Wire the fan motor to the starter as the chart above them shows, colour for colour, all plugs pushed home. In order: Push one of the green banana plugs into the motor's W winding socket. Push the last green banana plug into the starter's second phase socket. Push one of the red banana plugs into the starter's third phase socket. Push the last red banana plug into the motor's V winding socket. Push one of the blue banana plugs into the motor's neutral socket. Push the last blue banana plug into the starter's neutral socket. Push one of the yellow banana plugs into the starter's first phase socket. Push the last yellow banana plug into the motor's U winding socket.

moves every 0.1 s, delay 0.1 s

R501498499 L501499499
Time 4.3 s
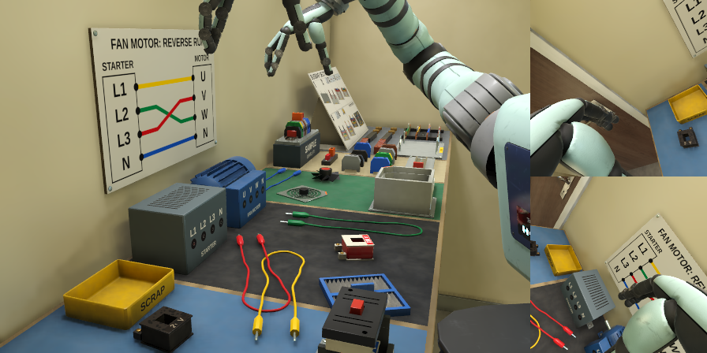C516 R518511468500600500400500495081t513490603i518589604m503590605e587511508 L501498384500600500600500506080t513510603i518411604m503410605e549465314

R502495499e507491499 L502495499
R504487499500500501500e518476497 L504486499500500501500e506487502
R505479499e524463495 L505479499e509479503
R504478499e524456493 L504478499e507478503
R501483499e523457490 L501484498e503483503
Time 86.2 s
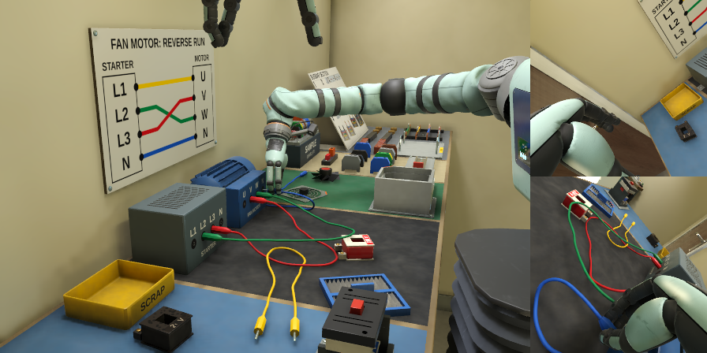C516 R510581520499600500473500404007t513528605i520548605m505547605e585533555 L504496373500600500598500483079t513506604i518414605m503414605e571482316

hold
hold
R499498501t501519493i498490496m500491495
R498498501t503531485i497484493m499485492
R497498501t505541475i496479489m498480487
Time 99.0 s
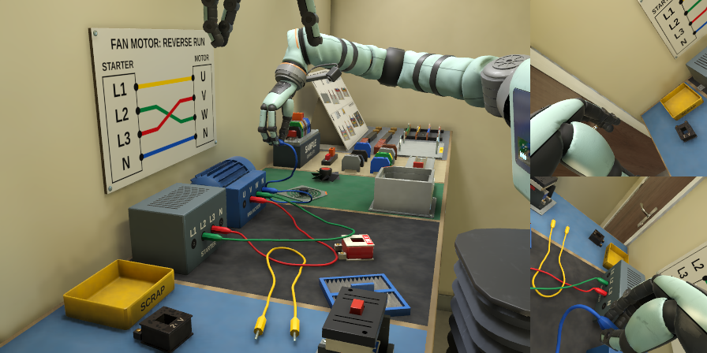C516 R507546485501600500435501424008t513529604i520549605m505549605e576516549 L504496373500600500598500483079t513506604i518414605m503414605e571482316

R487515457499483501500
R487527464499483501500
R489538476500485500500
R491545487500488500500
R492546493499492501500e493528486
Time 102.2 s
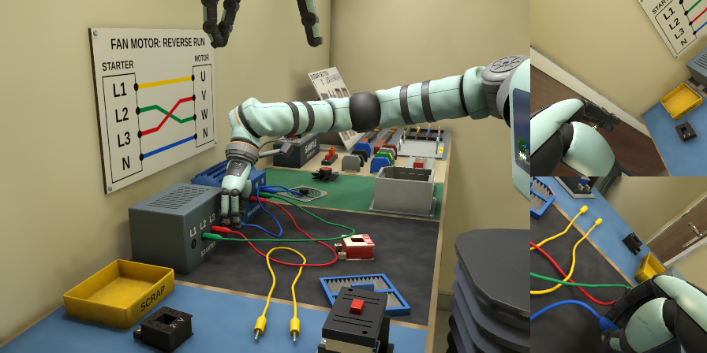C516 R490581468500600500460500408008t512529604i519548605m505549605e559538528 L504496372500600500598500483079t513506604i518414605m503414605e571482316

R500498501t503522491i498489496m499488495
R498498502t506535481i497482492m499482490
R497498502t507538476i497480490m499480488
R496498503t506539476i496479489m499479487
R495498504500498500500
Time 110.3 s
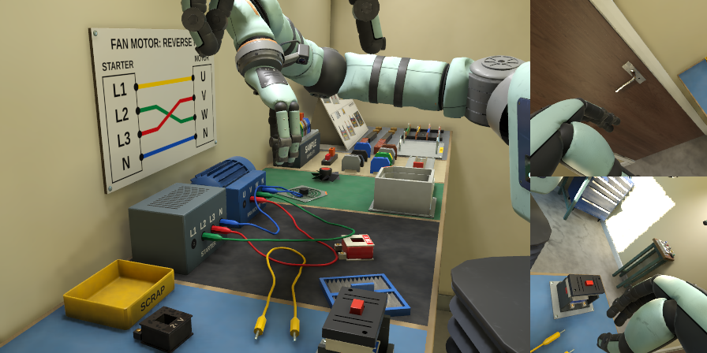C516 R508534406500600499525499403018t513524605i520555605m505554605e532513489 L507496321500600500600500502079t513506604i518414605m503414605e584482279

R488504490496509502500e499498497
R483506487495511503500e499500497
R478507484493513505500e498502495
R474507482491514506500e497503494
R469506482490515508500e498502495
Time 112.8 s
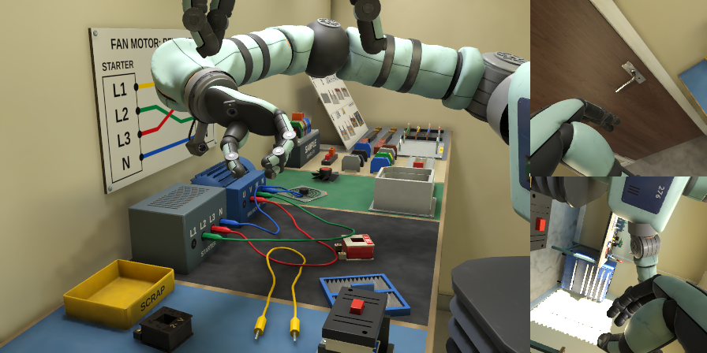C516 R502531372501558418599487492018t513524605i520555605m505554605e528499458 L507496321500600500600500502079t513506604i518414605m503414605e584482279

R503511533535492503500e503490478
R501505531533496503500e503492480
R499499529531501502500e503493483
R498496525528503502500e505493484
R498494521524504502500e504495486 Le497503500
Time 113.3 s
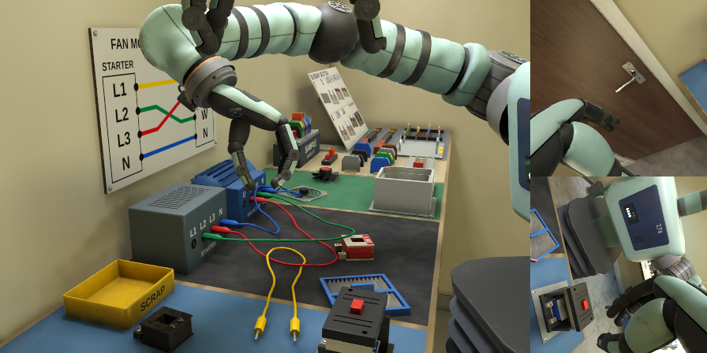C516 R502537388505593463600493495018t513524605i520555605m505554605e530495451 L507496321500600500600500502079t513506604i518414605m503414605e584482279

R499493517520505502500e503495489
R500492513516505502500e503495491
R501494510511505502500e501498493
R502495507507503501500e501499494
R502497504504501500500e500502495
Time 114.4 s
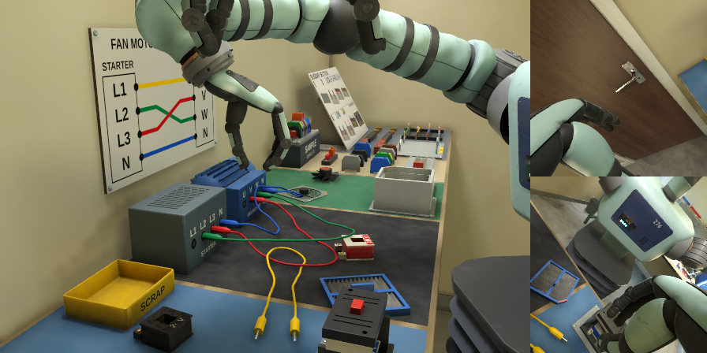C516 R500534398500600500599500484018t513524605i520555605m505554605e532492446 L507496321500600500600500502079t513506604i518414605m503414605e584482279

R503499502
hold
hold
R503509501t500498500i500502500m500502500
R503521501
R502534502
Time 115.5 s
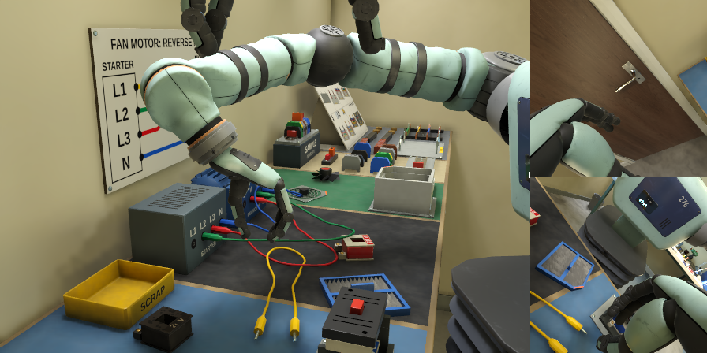C516 R501563399501600500599499484022t512522605i520556605m505556605e527509450 L507496321500600500600500502079t513506604i518414605m503414605e584482279

R502538501
R502526501
R501513502
hold
R502498501
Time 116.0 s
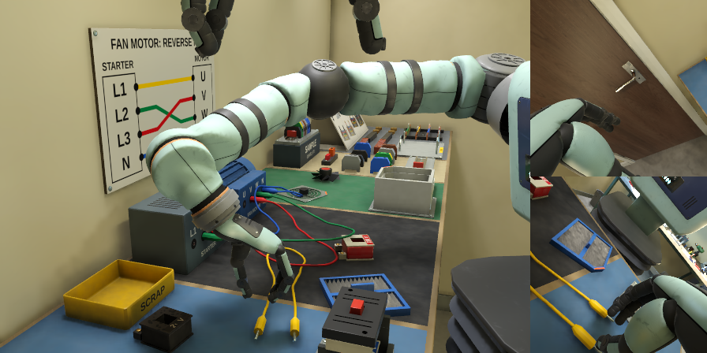C516 R501579399501600500599500484022t512522605i520556605m505556605e527517449 L507496321500600500600500502079t513506604i518414605m503414605e584482279

hold
R502499501
R502505503500501500500
R502512506
R502518506500501500500
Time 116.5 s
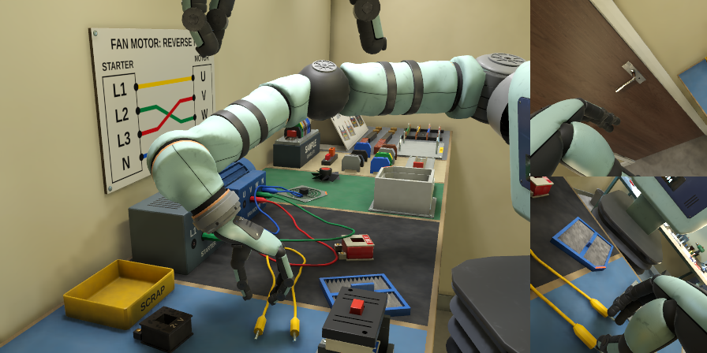C516 R501580399500600500599500483022t512522605i520556605m505556605e526518450 L507496321500600500600500502079t513506604i518414605m503414605e584482279

R502521505
R502519504
R502514502499501501500
R502507501
hold
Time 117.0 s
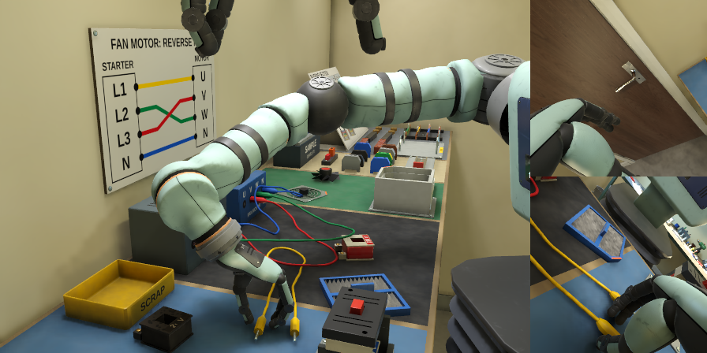C516 R502591401500600500598500481022t513522605i520556605m505556605e527524451 L507496321500600500600500502079t513506604i518414605m503414605e584482279

hold
Rt500504500i500498500m500497500
Rt500506500i500495500m500495500
hold
Rt500507500i500495500m500495500
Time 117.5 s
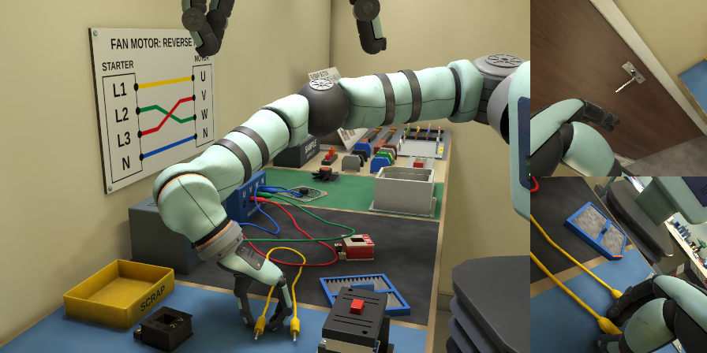C516 R501591401500600500598500481017t513523605i520553605m505552605e527524451 L507496321500600500600500502079t513506604i518414605m503414605e584482279

Rt500507499i500495500m500495500
Rt500509499i500495500m500495500
Rt500509499i500495500m500495500
Rt500506499i500495500m500499500
Rt500508498i500498499m500498499
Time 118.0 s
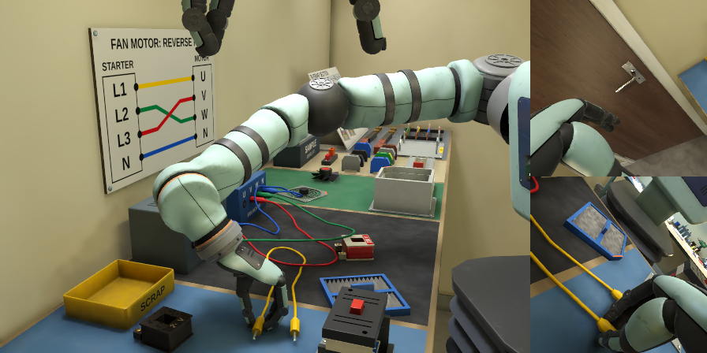C516 R501591401499600500598501481009t513526606i520547606m505547606e527524451 L507496321500600500600500502079t513506604i518414605m503414605e584482279

Rt501513496i499496498m500496498
Rt502519494i498494497m499493497
hold
Rt502518494i498493497m499493496
hold
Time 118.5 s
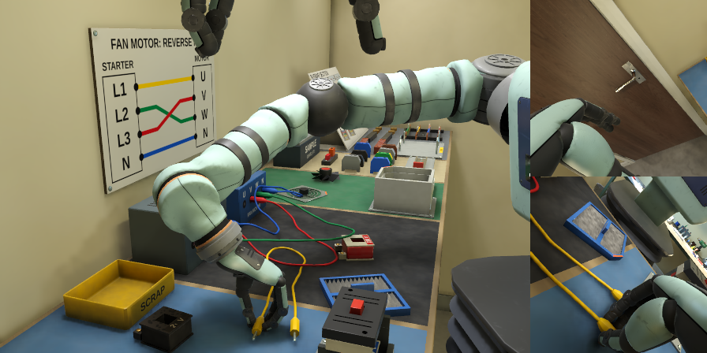C516 R501591401499600500598500481008t513527605i520547605m505547605e526524451 L507496321500600500600500502079t513506604i518414605m503414605e584482279

Rm500493497
hold
hold
R502490502
R502479503
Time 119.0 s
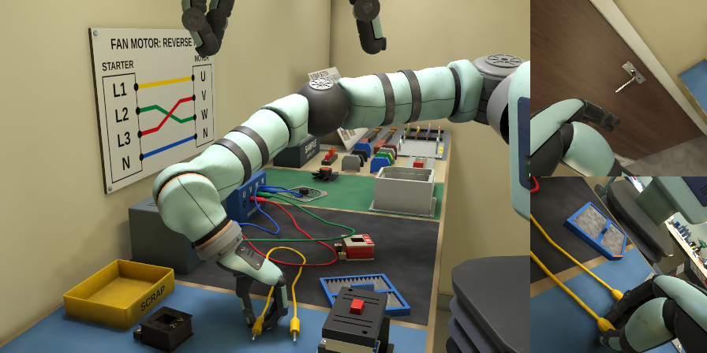C516 R501590401500600500598500481007t513527605i519547605m505547606e526523451 L507496321500600500600500502079t513506604i518414605m503414605e584482279

R501466504500506500500
R500457504500514500500
R500455504500522499500
R500456506500528499500
R499458510500531500500
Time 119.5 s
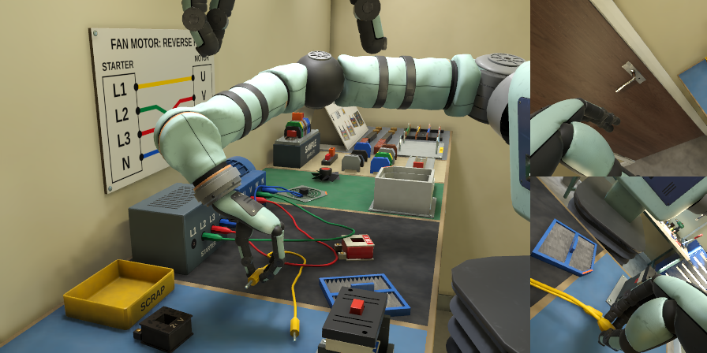C516 R501571402499600500590501457007t513527605i519547605m506547606e526514460 L507496321500600500600500502079t513506604i518414605m503414605e584482279

R498461515500532500500
R495469524499532499500
R493479533499532499500
R492491539500531499500
R491500541500531499500
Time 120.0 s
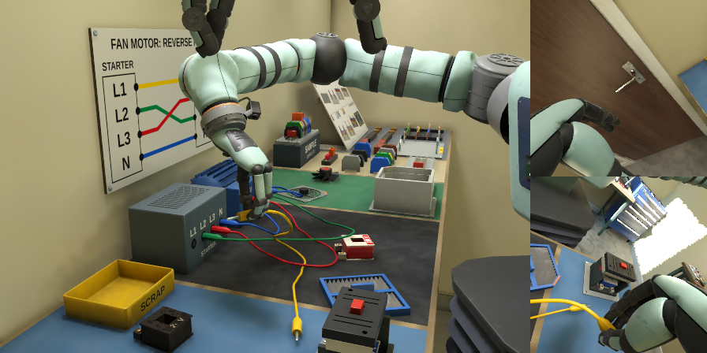C516 R497555417499600500544500410007t513527605i519547605m506547606e534506490 L507496321500600500600500502079t513506604i518414605m503414605e584482279

R490509539500532499500
R490515536500531500500
R490523530500531500500
R489529525500531500500t500517494i499493498
R489535519500527500500e508508512
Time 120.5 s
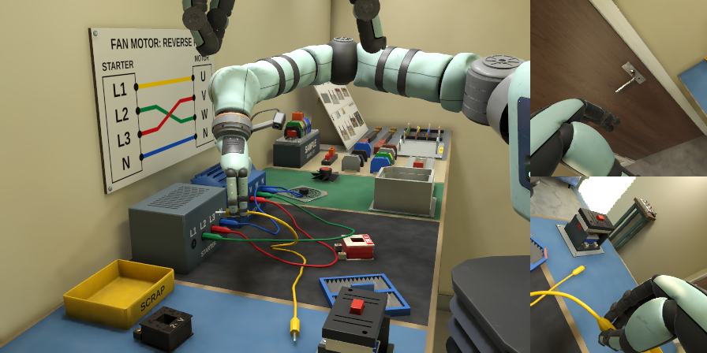C516 R491565435500600500485500401007t513527605i519547605m506547606e545510508 L507496321500600500600500502079t513506604i518414605m503414605e584482279

R490537514500522500500
R492531510500513500500
R495522507
R498512504
R500502502501500501500
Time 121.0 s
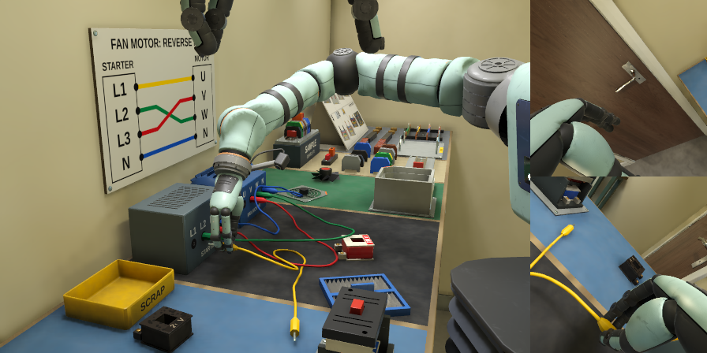C516 R487581440501600500465500406007t512528605i520547606m506547606e545514509 L507496321500600500600500502079t513506604i518414605m503414605e584483279

hold
Rm499492496
hold
hold
R501499499
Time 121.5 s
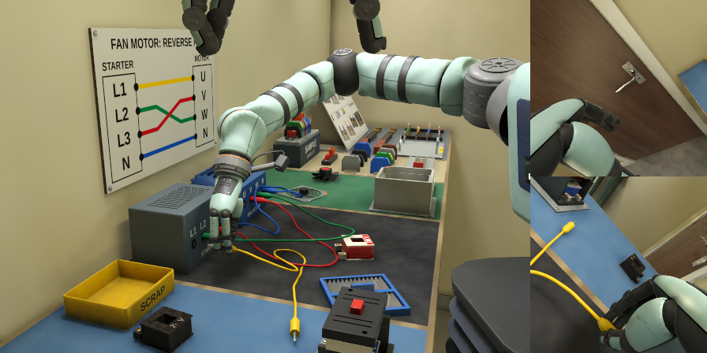C516 R487581441500600500465500406007t512528605i520547606m505547606e545514509 L507496321500600500600500502079t513506604i518414605m503414605e584483279

R500498498
R500498499
hold
hold
R498499502
R495499503500499500500
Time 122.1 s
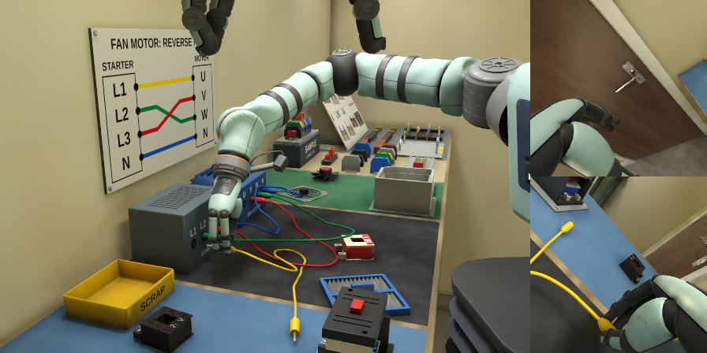C516 R487581440500600501465500406007t512528605i520547606m505547606e545514509 L507496321500600500600500502079t513506604i518414605m503414605e584483279

R494499503
R494498502
R494498502
R495498503
R496498503
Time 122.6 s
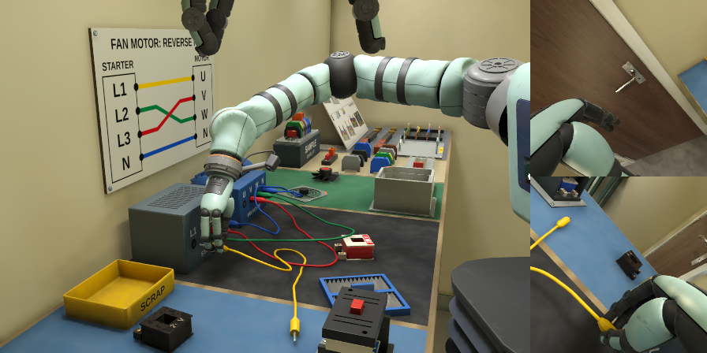C516 R483581442500600500466500406007t512528605i520547606m505547606e543516507 L507496321500600500600500502079t513506604i518414605m503414605e584483279

R498499501
R498499501
R498498501
R498498501
R498498501
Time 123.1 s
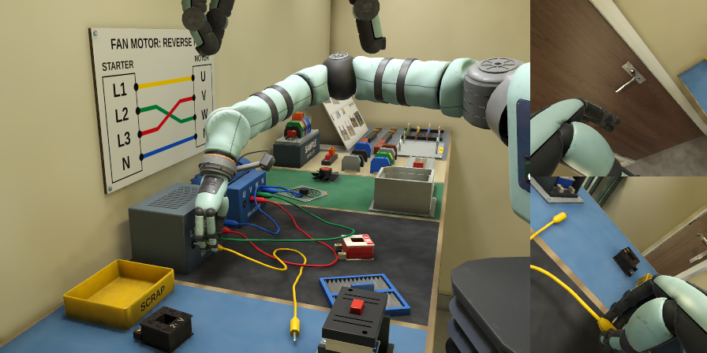C516 R481581442500600501466500406007t512528605i520547606m505547606e543516507 L507496321500600500600500502079t513506604i518414605m503414605e584483279

hold
R501499501
hold
hold
R500498501t502520493i498490496m499489494
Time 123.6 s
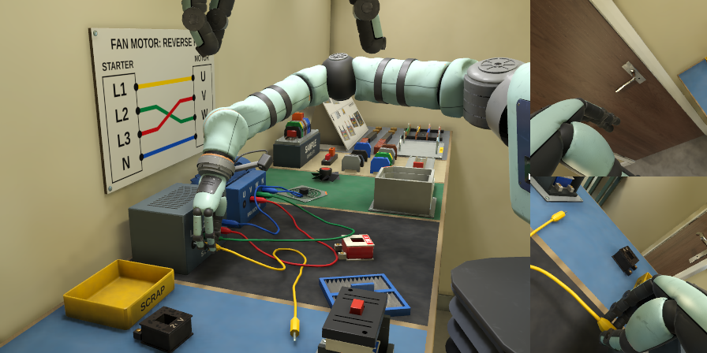C516 R480581443500600501466500406007t512528605i520547606m505547606e543517507 L507496321500600500600500502079t513506604i518414605m503414605e584483279

R499498501t504533484i497483492m499483490
R497498501t507542474i495478488m499478485
R496498502i497477488
R496499503500497501500
R495499503499495501500t505542474i495478488
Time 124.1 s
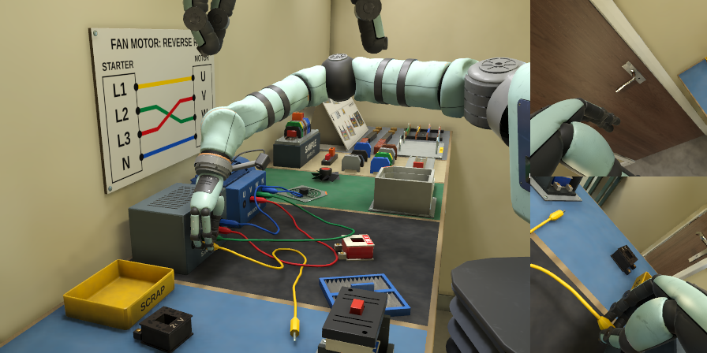C516 R479581443500600501466501406006t513529605i520547606m505546605e542517506 L507496321500600500600500502079t513506604i518414605m503414605e584483279

R496499503499494500500
R497499502500495500500t503534483i496483492m499483490
R500498501t500513496i498494498m500494497
R502498500t499500500i498501500m500501500
R503499500500499500500t499500499i497502500m500502500
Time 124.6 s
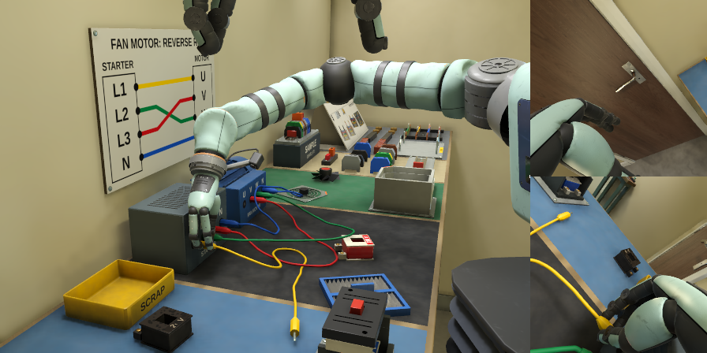C516 R478581444500600500473500404008t514527605i521548606m505547605e541518505 L507496321500600500600500502079t513506604i518414605m503414605e583483279

R504499500500498500500t499499499i499502500m499502500
R506499499500494500500t500499500i499502500m500502500
R509499499500488500500t500496500i500505500m500505500
R510500498500486500500t500498500
R510500498500486500500t499506500i500495500m500496500
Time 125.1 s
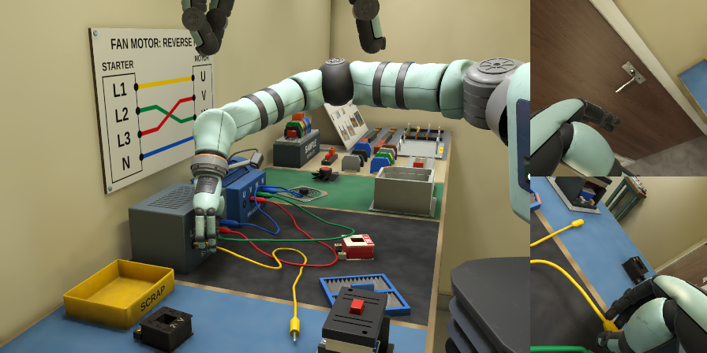C516 R480581443500600500486500401016t514524605i520552606m505551605e541519504 L507496321500600500600500502079t513506604i518414605m503414605e584483279

R507500499500485500500m500495500
R503499500500486500500t499508499i500492499m500495499
R501498500500492500500t500507499i500492499m500494500
R501499500t500502499i500492499
R501499501i499491498m500499500
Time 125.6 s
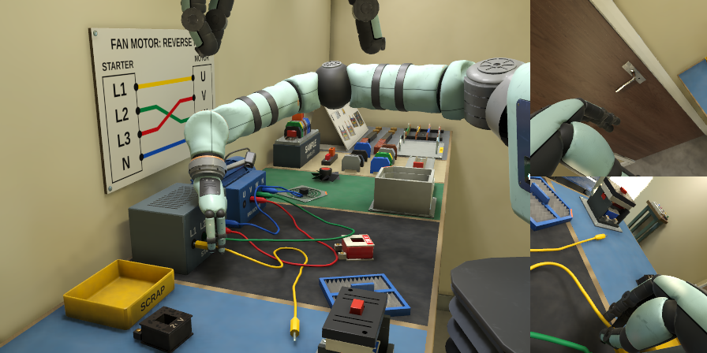C516 R482581442500600500507500400005t513529605i521547607m505546606e539520502 L507496321500600500600500502079t513506604i518414605m503414605e584483279

R500499501t500512496i498492497m500495497
R499499502t502529488i495486494m499488493
R498499502t505541476i492479489m498482488
R496499503t506542472i492477487m498480486
R495498503
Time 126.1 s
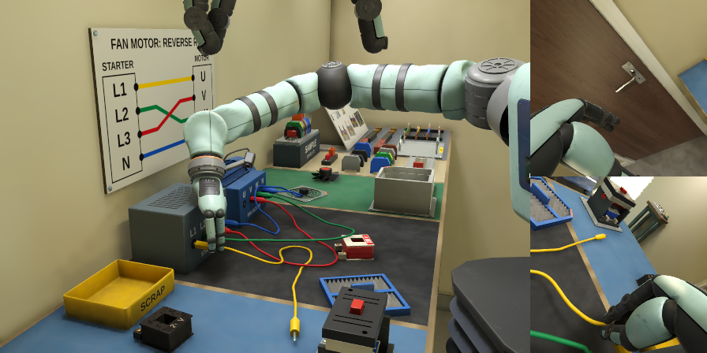C516 R482581443500600500507500400000t514533604i521543606m506545605e538520501 L507496321500600500600500502079t513506604i518414605m503414605e584483279

R494498503
R494499504m498478486
R494499504
R494499504
R494499504
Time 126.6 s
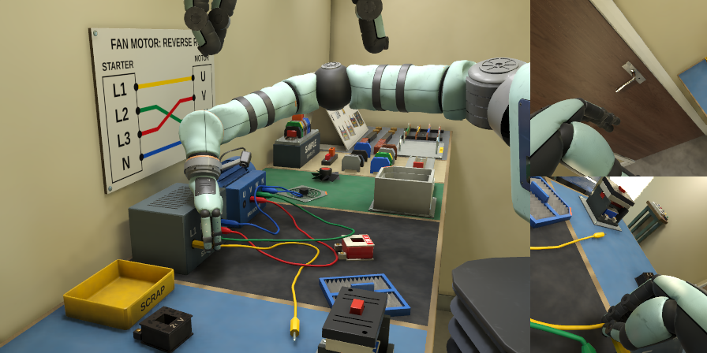C516 R480581443501600500508500400000t515535604i521542606m506547606e538521500 L507496321500600500600500502079t513506604i518414605m503414605e583482279

R493499504
hold
hold
R496499502t504537475
R499499501t502528483i495486492m498483489
